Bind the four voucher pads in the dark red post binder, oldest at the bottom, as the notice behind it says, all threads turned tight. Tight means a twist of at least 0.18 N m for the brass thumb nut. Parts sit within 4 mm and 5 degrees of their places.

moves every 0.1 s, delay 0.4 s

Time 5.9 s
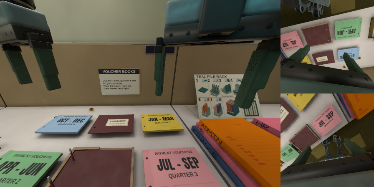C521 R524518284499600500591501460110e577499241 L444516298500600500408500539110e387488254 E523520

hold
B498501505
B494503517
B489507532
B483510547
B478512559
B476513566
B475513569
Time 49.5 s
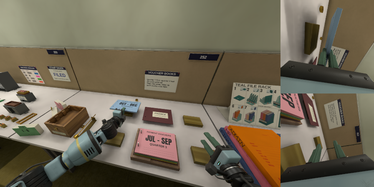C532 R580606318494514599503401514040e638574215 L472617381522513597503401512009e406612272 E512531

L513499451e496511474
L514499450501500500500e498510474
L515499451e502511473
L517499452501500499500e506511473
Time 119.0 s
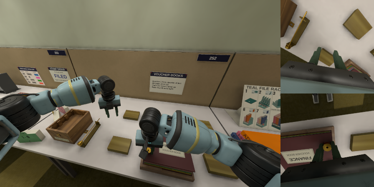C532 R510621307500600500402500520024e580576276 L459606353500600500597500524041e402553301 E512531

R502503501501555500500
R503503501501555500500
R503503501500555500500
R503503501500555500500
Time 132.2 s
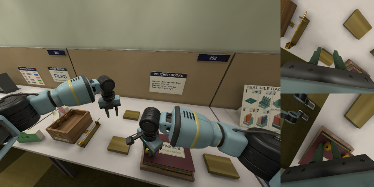C532 R510621307500600499441501580026e582565278 L459606352500600500597500524041e401553301 E512531

R500500499501556499500e499505499
R500500499501556499500
R500500499501555499500
R500500499500555499500
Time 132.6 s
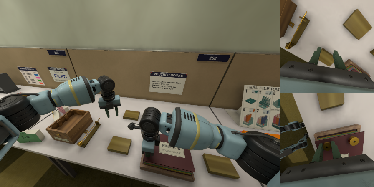C532 R510621307499600499529501596026e581568277 L459606353500600500597500524041e401553301 E512531

R500500499500555499500e498506499
R500500499500555499500
R500500499500555499500
R500500499500555499500
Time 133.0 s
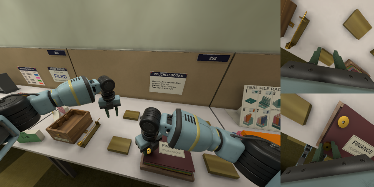C532 R510621307499600500586501551026e581571276 L459606353500600500597500524041e401553301 E512531

R500500499500555500500e497508498
R500500499500555500500
R500500499500555500500
R500500499500555500500
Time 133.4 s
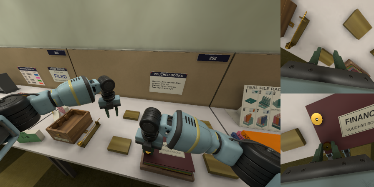C532 R510621307500600500592500461026e580575276 L459606353500600500597500524041e401553301 E512531

R500500500500552500500e496509498
R500500500500532500500
R500500500500511500500
hold
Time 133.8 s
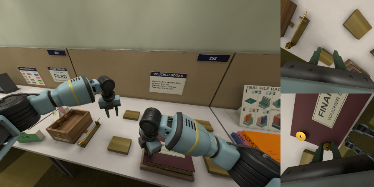C532 R510622307500600500543500410026e579579274 L459606353500600500597500524041e402553301 E512531

hold
R500499500500498500510
R500499500500493500508
R500500500500475500500
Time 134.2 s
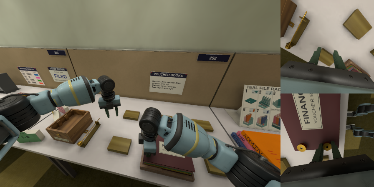C532 R510621307500600500495500400026e578582274 L459606353500600500597500524041e401553301 E512531

R500500500500456500500
R500500500500447500500
R499500500500446500500e503487504
R500500500500445499500
R500500500500446499500
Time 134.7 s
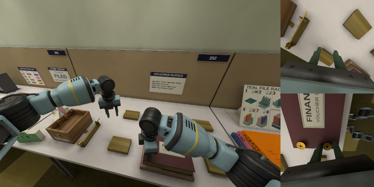C532 R510621307500600500513500401034e578581274 L459606353500600500597500524041e401553301 E512531

R500500500499446500500
R500500500499445500500e502489503
R500500500500445500500
R500500500500446500500
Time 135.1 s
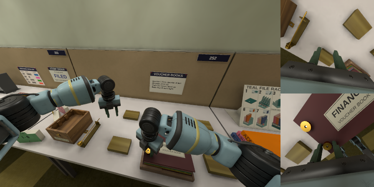C532 R510621307500600500574500433034e580576275 L459606353500600500597500524041e401553301 E512531

R500500500500447500500
R500500500500446500500e501490502
R500500499500446500500
R500500500500445500500
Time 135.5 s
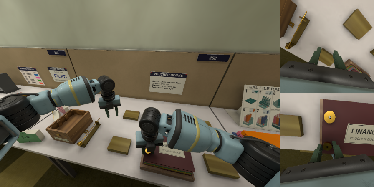C532 R510621307500600500600500509034e581572276 L459606352500600500597500524041e401553301 E512531

R500500500500445499500
R500499500500446499500
R499500500500446500500e500491502
R500500500500446500500
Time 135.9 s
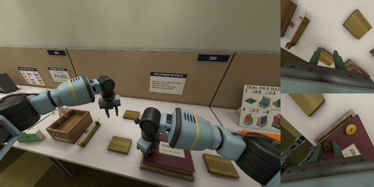C532 R510621307500600500562500579034e581568277 L459606353500600500597500524041e401553301 E512531

R501500500500446500500
R500500500500446500500
R500500500500445500500
R500500500500446500500e500493501
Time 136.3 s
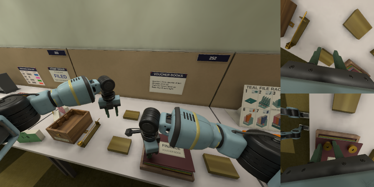C532 R510621307500600500473500596034e581565278 L459606353500600500597500524041e402553301 E512531

R500500500500446500500
R500500500500446500500
R500500500500446499500
R500500500500446499500e499493501
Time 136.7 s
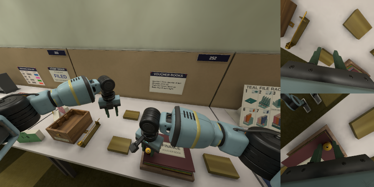C532 R510621307500600500411500546034e582564278 L459606353500600500597500524041e401553301 E512531

R500500500500446500500
R500500500500449500466
R500500500500467500500
R499500500499489500500
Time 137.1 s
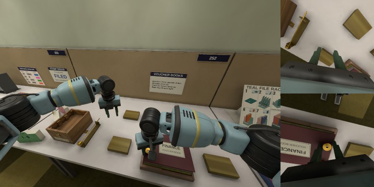C532 R510621307500600500406500467034e582561278 L459606353500600500597500524041e401553301 E512531

R499500499499519500500
R499500499500543501500e500502500
R499500499500554501500
R499500499500556501500
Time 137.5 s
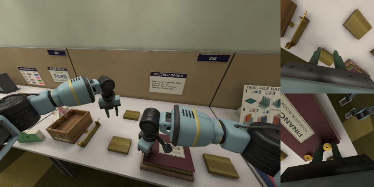C532 R510622307500600501448501414026e582560278 L459606353500600500597500524041e401553301 E512531

R499500500500555501500e501505499
R499500500500555501500
R499500500501555501500
R499500500501555501500e501504499
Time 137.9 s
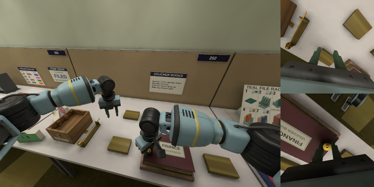C532 R510621307501600500413501450025e582560278 L459606353500600500597500524041e402553301 E512531

R499500500501555501500
R500500500501555501500
R500500500501555500500
R500500500501555500500e501504499
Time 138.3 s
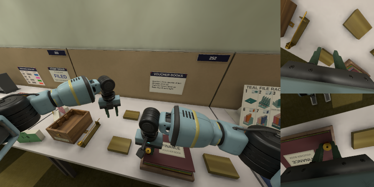C532 R510621307501600500405501530025e581563278 L459606353500600500597500524041e401553301 E512531

R500500500501555500500
R500500500501555500500
R500500499501555500500
R500500499501555500500e500505499
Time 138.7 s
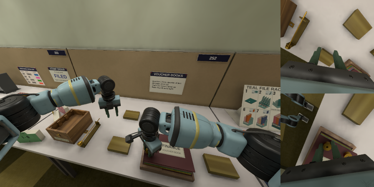C532 R510622307500600499458501591025e581566278 L459606353500600500597500524041e402553301 E512531

R500500499501556499500
R500500499501555499500
R500500499501555499500
R500500499501555499500e498506499
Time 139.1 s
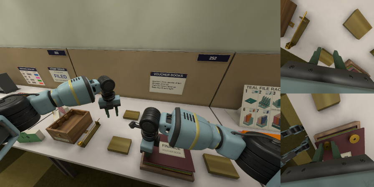C532 R510622307500600499539501592025e581568277 L459606353500600500597500524041e401553301 E512531

R500500499501555499500
R500500499500555499500
R500500499500555499500
R500500499500555499500e497508498
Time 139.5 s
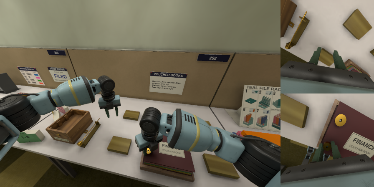C532 R510622307499600499591501542025e581572276 L459606353500600500597500524041e401553301 E512531

R500500499500554499500
R500500499500554500500
R500500499500555500500e495510498
R499500500500552500500
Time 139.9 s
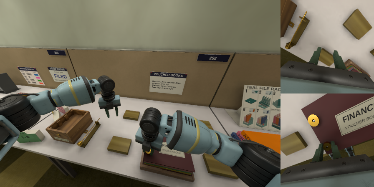C532 R510622307499600500587501451025e580576275 L459606353500600500597500524041e401553301 E512531

R499500500500532500500
hold
hold
R500499500500500500500
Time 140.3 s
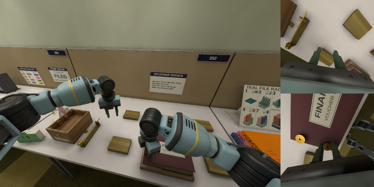C532 R510622307500600500523500403025e579580274 L459606353500600500597500524041e402553301 E512531

hold
R500499500500499500510
R499499500500498500509
R499500500500493500500
R500500500500475500500
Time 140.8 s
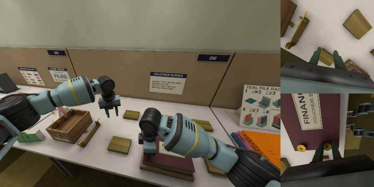C532 R510622307500600500495500400025e578582274 L459606353500600500597500524041e401553301 E512531

R501500500500457500500
R501500500500449499500e504487504
R500500500500448499500
R499500500499448500500
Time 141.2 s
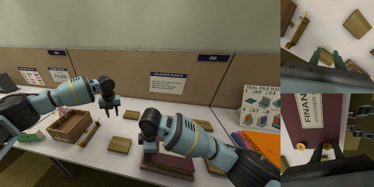C532 R510622307500600500505500400034e578582274 L459606353500600500597500524041e402553301 E512531

R500500500499448500500
R500500500500448500500e503489503
R500500499500447500500
R500500500500447500500
